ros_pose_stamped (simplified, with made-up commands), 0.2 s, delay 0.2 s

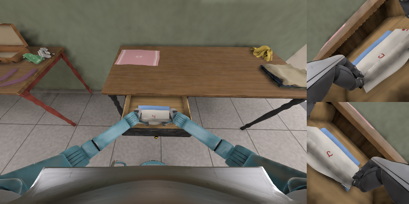R 460 -134 705, 0 0 -100, 100 -2 0, 0, tips 16 41 123, 22 50 126, 6 41 121. L 463 103 705, 0 0 -100, -100 2 0, 0, tips 13 -37 125, 22 -48 125, 5 -48 125. Base. Head 0 55. Camera 125 0 1399, 57 0 -82, 0 -100 0
right_pose: {position: {x: 0.4603, y: -0.1336, z: 0.7046}, orientation: {x: 0.713, y: 0.701, z: -0.002, w: 0.000}}
right_gripper: {position: 0.0000}
right_thumb: {thumb_x: 0.0155, thumb_y: 0.0410, thumb_z: 0.1234}
right_index: {index_x: 0.0219, index_y: 0.0502, index_z: 0.1257}
right_middle: {middle_x: 0.0057, middle_y: 0.0413, middle_z: 0.1208}
left_pose: {position: {x: 0.4635, y: 0.1026, z: 0.7047}, orientation: {x: -0.701, y: 0.713, z: 0.001, w: 0.001}}
left_gripper: {position: 0.0000}
left_thumb: {thumb_x: 0.0133, thumb_y: -0.0374, thumb_z: 0.1246}
left_index: {index_x: 0.0221, index_y: -0.0480, index_z: 0.1249}
left_middle: {middle_x: 0.0045, middle_y: -0.0483, middle_z: 0.1249}
base: {forward: 0.0000, left: 0.0000, turn_left: 0.000}
head: {pan: -0.001, tilt: 0.960}

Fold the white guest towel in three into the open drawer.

right_pose: {position: {x: 0.4553, y: -0.1333, z: 0.7001}, orientation: {x: 0.713, y: 0.701, z: -0.015, w: -0.019}}
right_thumb: {thumb_x: 0.0204, thumb_y: 0.0751, thumb_z: 0.1044}
right_index: {index_x: 0.0180, index_y: 0.0234, index_z: 0.1110}
right_middle: {middle_x: 0.0052, middle_y: 0.0373, middle_z: 0.1176}
left_pose: {position: {x: 0.4581, y: 0.1035, z: 0.7002}, orientation: {x: -0.701, y: 0.713, z: 0.016, w: -0.014}}
left_thumb: {thumb_x: 0.0205, thumb_y: -0.0759, thumb_z: 0.1042}
left_index: {index_x: 0.0169, index_y: -0.0226, index_z: 0.1101}
left_middle: {middle_x: 0.0051, middle_y: -0.0362, middle_z: 0.1177}
